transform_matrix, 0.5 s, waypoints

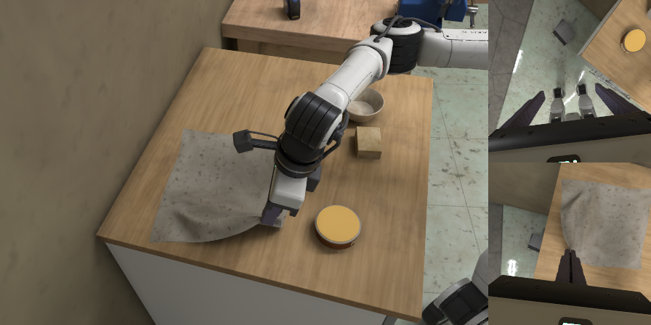R 594 -354 62, 19 -15 -97, -63 -77 0, 2. L 371 -31 179, 0 0 -100, 0 -100 0, 128. Camera 799 13 730, -26 -58 -77, -88 47 -6
right matrix: 0.750 -0.635 0.186 0.594 -0.616 -0.773 -0.152 -0.354 0.241 -0.001 -0.971 0.062; gripper: 0.002
left matrix: 1.000 0.000 0.000 0.371 0.000 -1.000 -0.001 -0.031 0.000 0.001 -1.000 0.179; gripper: 0.128

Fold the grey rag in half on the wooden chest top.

right matrix: 0.787 -0.589 0.183 0.539 -0.573 -0.808 -0.137 -0.415 0.229 0.003 -0.973 0.117; gripper: 0.005
